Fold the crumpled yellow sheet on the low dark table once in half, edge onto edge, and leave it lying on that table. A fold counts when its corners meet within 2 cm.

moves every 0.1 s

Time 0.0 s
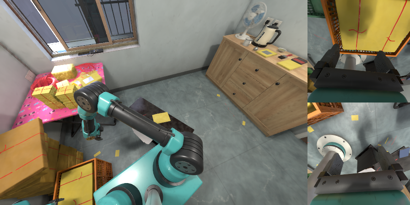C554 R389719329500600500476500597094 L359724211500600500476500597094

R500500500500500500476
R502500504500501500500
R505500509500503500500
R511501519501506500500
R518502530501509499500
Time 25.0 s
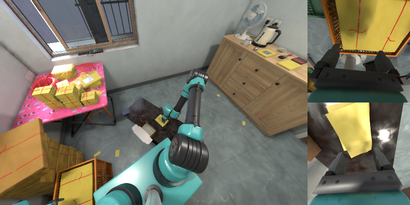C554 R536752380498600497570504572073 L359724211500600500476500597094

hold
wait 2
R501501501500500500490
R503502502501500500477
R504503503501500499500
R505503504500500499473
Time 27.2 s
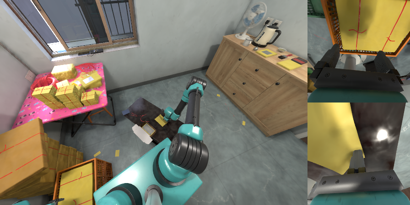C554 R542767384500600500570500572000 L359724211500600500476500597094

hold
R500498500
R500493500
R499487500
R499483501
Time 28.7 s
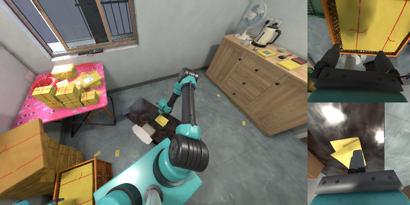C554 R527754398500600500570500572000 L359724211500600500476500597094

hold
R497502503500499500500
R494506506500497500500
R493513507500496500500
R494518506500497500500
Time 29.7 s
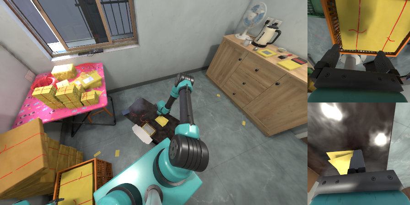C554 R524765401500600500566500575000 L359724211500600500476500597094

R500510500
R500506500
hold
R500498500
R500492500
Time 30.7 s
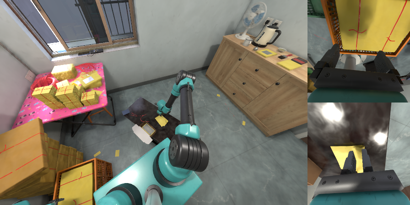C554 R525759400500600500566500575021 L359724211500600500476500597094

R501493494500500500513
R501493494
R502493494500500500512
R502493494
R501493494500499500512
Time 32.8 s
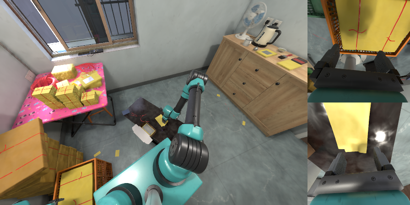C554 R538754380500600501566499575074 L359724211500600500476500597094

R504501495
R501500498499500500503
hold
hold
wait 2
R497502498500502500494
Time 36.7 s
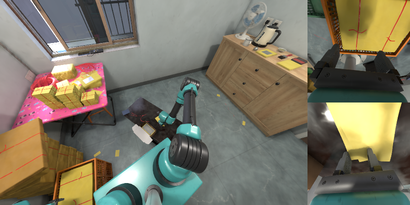C554 R529767373502600502578497563042 L359724211500600500476500597094

R499502499
R499502499500500499496
R499502499
R499502499501500499497
hold
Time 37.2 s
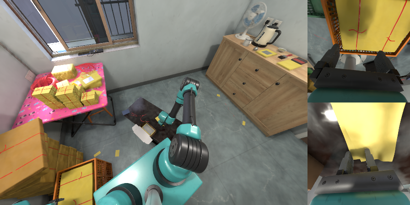C554 R528767373503600503578496563033 L359724211500600500476500597094

R499502499500500499497
R498503499
hold
R499502499
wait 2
R500499499499500501503
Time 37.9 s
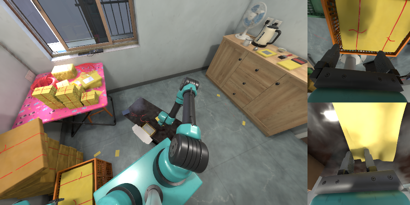C554 R528767372503600503578496563030 L359724211500600500476500597094

R500496500498500503508
R502494502497500504500
R504495504497500503505
R504499503498500502500
R503503502499500502500
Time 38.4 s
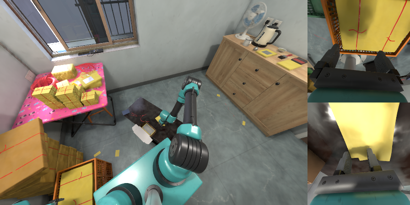C554 R529765374498600498578502563043 L359724211500600500476500597094

R501505501
R500506501
R500504500
hold
hold
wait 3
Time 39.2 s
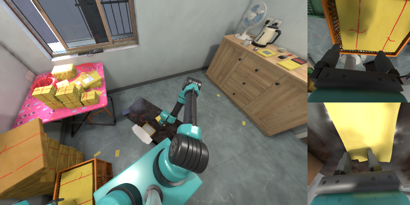C554 R530767374498600499578503563043 L359724211500600500476500597094

R500503500501500498500
R500504500502500497500
R500504500501500498500
R500504500500500499496
R499504499
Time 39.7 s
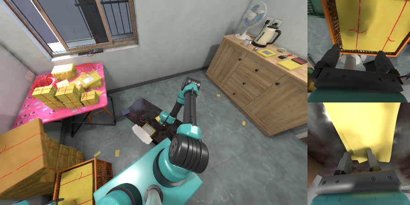C554 R530767374501600501578499563039 L359724211500600500476500597094

R499504499500500500494
R498504498
R498504498500500500495
R498504498
R498504498
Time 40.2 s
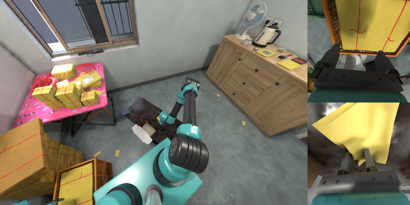C554 R529767373501600502578498563031 L359724211500600500476500597094

hold
hold
hold
R501504500499500500504
R501504500499500500509
R502504501
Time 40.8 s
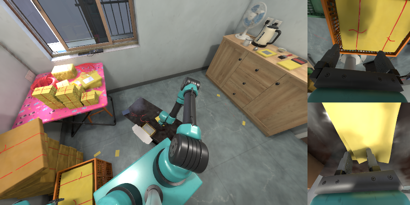C554 R529767373501600501578499563039 L359724211500600500476500597094

R503504502500500500504
R503504503
R503504503499501500505
R503504502
R503504502
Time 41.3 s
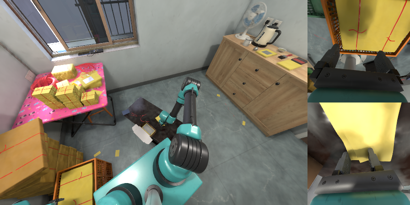C554 R530767374501600501578499563047 L359724211500600500476500597094

hold
hold
hold
R501499500
R501492501499500500496
R500483505498500499500
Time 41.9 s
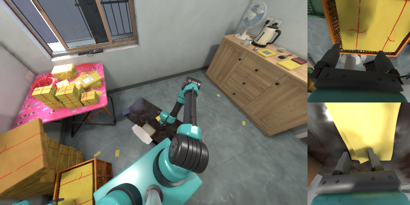C554 R530766374501600500578499563044 L359724211500600500476500597094

R499477510496500498485
R499483518494500496500
R499493524493500495500
R500497526493500494487
R500498525493499494500
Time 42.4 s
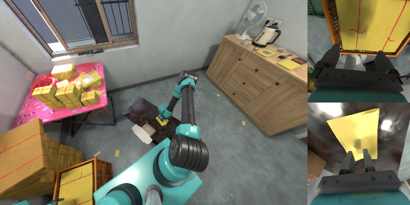C554 R530759384508599490578500563021 L359724211500600500476500597094

R499498525493499494480
R499497524493500494500
R500497523493500493500
R500498522494500493500
R500498518495500495500
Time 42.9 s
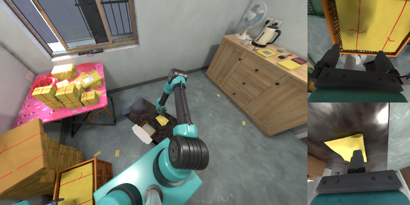C554 R530757397518596477578500563000 L359724211500600500476500597094

R500498513496500496500
R500499507
R500500502499500499500
hold
hold
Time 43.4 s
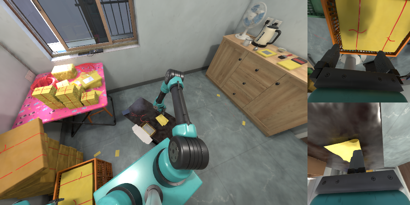C554 R529757401521594473578500563000 L359724211500600500476500597094

R499506501
R499511501
R499514501
R500514501
R500515500
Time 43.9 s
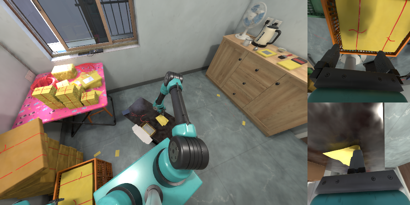C554 R529762401521594473578500563000 L359724211500600500476500597094

R501513500
R501509500503500502500
R500504500507500505500
R501505499509500507500
R501505499510500508500
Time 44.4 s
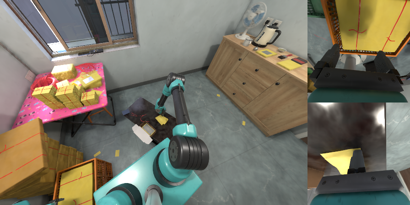C554 R529766401516597482577499563000 L359724211500600500476500597094

R501505499509500509500
R501505499509500509500
R500505499509500508500
R500505498508500507500
R500500498
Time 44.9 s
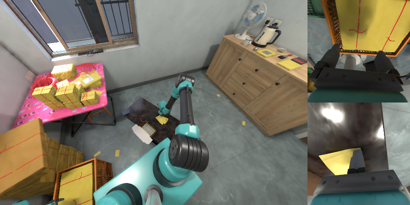C554 R529767401501600499577500564000 L359724211500600500476500597094

R500494498500501501500
R501489500496500497500
R502487499493500494500
R503488495491500492500
R507490492489500491500
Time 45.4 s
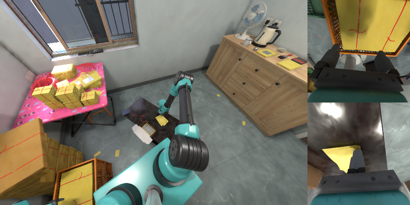C554 R530762400508599491578500563000 L359724211500600500476500597094

R509492490488500490500
R508494490488500489500
R505497492490500492500
R502499496495500496500
hold
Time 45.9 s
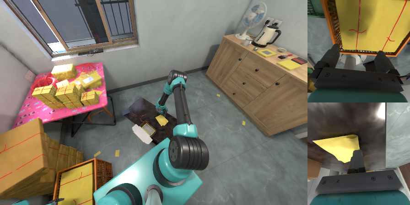C554 R534760396521594474578500563000 L359724211500600500476500597094

hold
R500500499
R501502497500505500500
R501505495500510500500
R501508496500508500500
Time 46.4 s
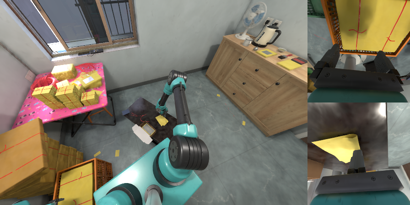C554 R534761394519594472582500557000 L359724211500600500476500597094

R500510498
R500511500
R500512500
R501509500503500502500
R501504500507500504500
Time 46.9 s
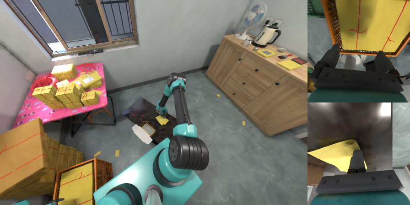C554 R534765394518595473583500555000 L359724211500600500476500597094

R501505499509501506500
R500505499510501507500
R500505498510500507500
R500505498510500507500
R500505498509500507500
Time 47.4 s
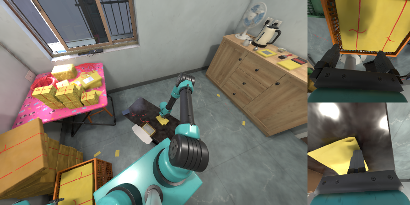C554 R534766394507599491584499555000 L359724211500600500476500597094

R500505498508500507500
R500502498506500505500
R500496498501500502500
R500490499496500498500
R501486499493500495500
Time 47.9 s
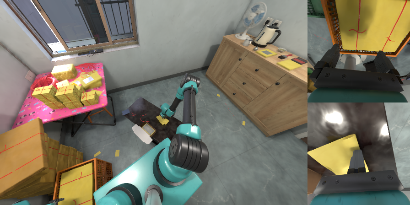C554 R534766394501600499584500555000 L359724211500600500476500597094

R503487496491500494500
R506489493489500493500
R507492490488500492500
R507495489487500491500
R505497490488500492500
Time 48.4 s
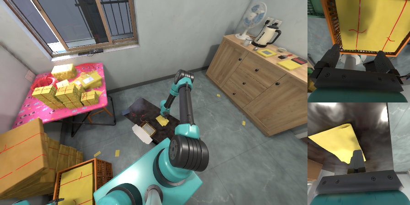C554 R537760390515596477584500554000 L359724211500600500476500597094

R502498494493499495500
hold
hold
hold
R498500499499500503500
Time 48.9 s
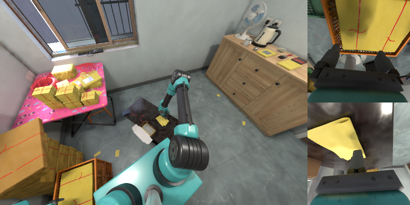C554 R538759388519594472583500555000 L359724211500600500476500597094

R495499497498499507500
R492498495497497511500
R490498494496496514500
R490499494496497515500
R491499495497497514500
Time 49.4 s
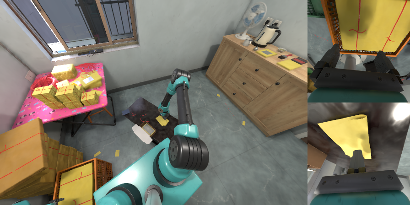C554 R534759386500594466579520558000 L359724211500600500476500597094

R492500495497498513500
R493502496498500512500
R493505495499502512500
R493506495500503513500
R493506496500503514500
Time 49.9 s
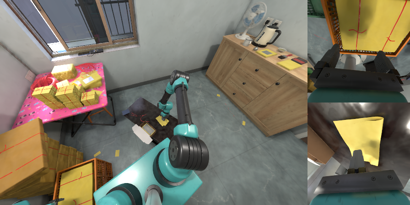C554 R530760383480591464572538557000 L359724211500600500476500597094

R493508497501503512500
R495511498501503510500
R497512499501503507500
R499510499501502503500
R498506498501500501500
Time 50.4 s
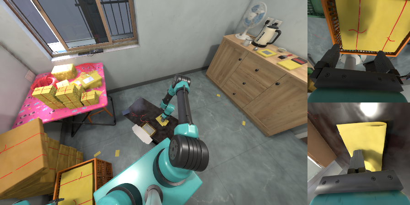C554 R527766382462587468568550554000 L359724211500600500476500597094

R494503496
R487503491500497500500
R480503486499495500500
R475503484499495501500
R473503482499495501500
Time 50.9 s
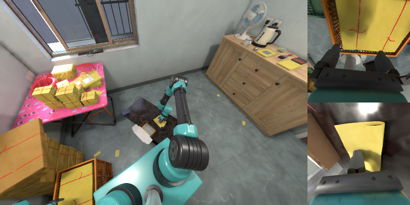C554 R521766378462586466564550558000 L359724211500600500476500597094

R473503482499494500500
R473503483500494500500
R478503485500495500500
R485503489499497500500
R491500493499498501500
